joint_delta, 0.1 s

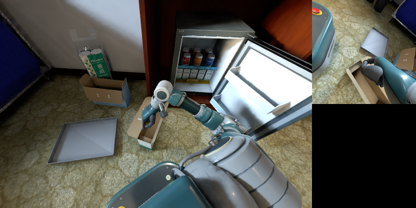R joints 12 47 -15 123 68 -95 -21, 365 -184 282, -23 -19 -96, 42 87 -27, 0, tips 36 82 94, 28 109 123, 6 39 74, -10 37 75, -24 38 74. Torso joints 116. Base. Head -32 52. Camera 115 -42 831, 52 -32 -79, -53 -85 0

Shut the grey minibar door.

Rt496499498i500501498m500500492r500500484l502499484 B500500500 E501500
